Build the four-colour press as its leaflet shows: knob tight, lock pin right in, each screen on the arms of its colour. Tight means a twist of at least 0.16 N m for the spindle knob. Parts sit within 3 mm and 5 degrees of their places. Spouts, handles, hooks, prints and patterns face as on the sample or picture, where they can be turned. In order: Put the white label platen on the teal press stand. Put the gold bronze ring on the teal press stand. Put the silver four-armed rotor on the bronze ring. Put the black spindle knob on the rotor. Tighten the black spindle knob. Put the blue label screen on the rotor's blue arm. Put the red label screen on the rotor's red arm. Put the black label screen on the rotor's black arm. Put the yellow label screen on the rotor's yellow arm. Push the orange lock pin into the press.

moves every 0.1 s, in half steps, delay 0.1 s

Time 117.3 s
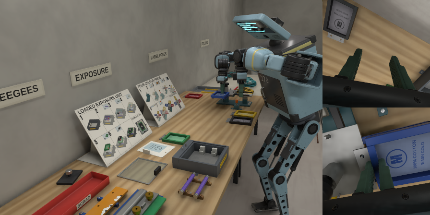C518 R607622708500600500449500414011e628566782 L603594589500600501476501403052e639547521

hold
hold
hold
R500504500500500500515
hold
hold
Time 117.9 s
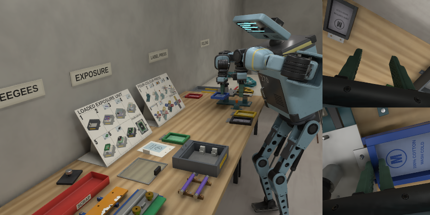C518 R607623708500600500449500414012e627566782 L603594589500600501476501403052e639547521

hold
hold
hold
R500480500 L503500486500494500500
R499460501500500500506 L504500467500488500500
R492454511500506500500 L508498446500482500500
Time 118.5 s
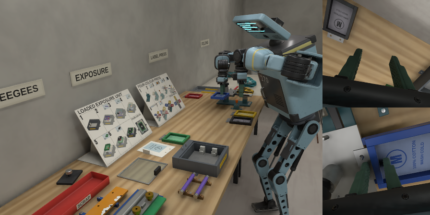C518 R607622708500600500449500414026e628566782 L603594588500600501478501403052e640547520

R480460526500516500500 L511498432499476499500
R464480551500528500500 L509500442499478499500
R447502574500540500500 L505500460499486501500
R440514587500546500500 L501500482499494501500
R439514588501546501500
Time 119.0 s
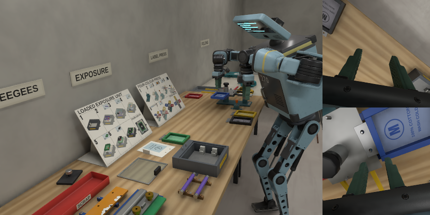C518 R599615719500600500433500426032e635563786 L605594574500600500495500400052e651550513

R437514587501546501500 L500500500
R436514588501548501500
R437514590500548500500
R437516587500548500500
R439522586501546501500
